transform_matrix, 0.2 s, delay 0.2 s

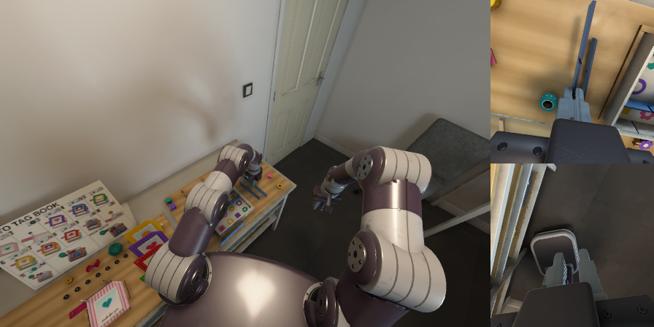R 443 -230 1021, 0 1 -100, 0 -100 -1, 20. L 577 92 913, 2 0 -100, -84 55 -2, 2. Base. Camera 21 16 1711, 65 14 -74, 21 -98 0
right matrix: 1.000 0.001 0.003 0.443 0.001 -1.000 0.005 -0.230 0.003 -0.005 -1.000 1.021; gripper: 0.020
left matrix: -0.548 -0.836 0.016 0.577 -0.836 0.549 -0.004 0.092 -0.006 -0.015 -1.000 0.913; gripper: 0.002
base: 0.000 0.000 0.000

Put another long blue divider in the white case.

right matrix: 1.000 0.001 0.003 0.443 0.001 -1.000 0.004 -0.230 0.003 -0.004 -1.000 1.021
left matrix: -0.272 -0.962 0.009 0.571 -0.962 0.272 -0.001 0.095 -0.001 -0.009 -1.000 0.928; gripper: 0.000
